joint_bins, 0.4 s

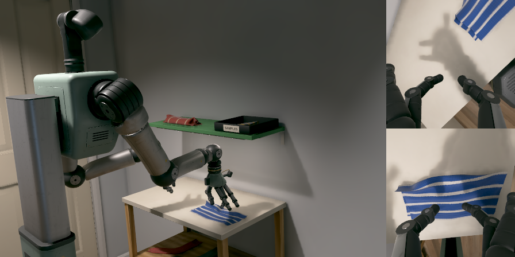R joints 29 -9 -18 64 22 -92 90, 614 -82 52, 3 0 -100, -5 -100 0, 44, tips 0 -32 145, 23 102 129, 0 30 146, -23 102 129. L joints 4 7 -18 106 0 -84 50, 551 152 98, 40 0 -92, -79 -51 -34, 28, tips 0 23 145, 23 -102 129, 0 -22 146, -23 -103 129. Torso joints 846. Base. Camera -576 -1282 701, 66 73 -18, 74 -67 -6

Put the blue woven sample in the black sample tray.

129 126 131 118 127 137 128 88 128 128 128 128 128 128 128 128 128 128 128 128 128 128 128 128 128 128 128 57 128 128 128 128 128 128 128 128 128 128 128 128 128 128 128 128
